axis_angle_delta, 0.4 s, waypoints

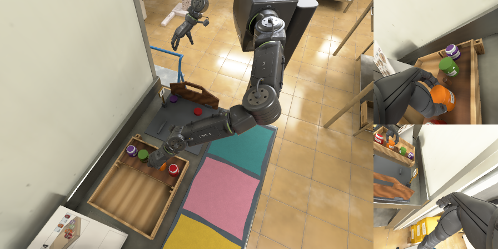R 377 -31 222, 0 0 -100, 92 39 0, 81, tips 13 -10 103, 18 89 104, 3 90 105, -11 90 102, -24 88 86. L 511 537 76, 1 0 -100, -96 -29 -1, 35, tips 11 -13 104, 21 -60 105, 6 -62 105, -9 -36 47, -18 -35 43. Base. Camera 381 839 857, 0 -53 -85, -100 5 -3

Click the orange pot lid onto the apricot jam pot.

right position: 0.1 0.2 0.0; rotation: -0.90 0.44 0.02 0.1
left position: -0.1 0.1 0.2; rotation: -0.22 0.96 -0.19 0.5; gripper: 2.0; thumb: 0.6 -4.3 -1.8; index: -0.4 2.2 -0.7; middle: -0.1 2.3 -0.9; ring: 0.0 0.1 0.0; little: 0.0 0.0 0.0
base: 0.0 0.0 0.0
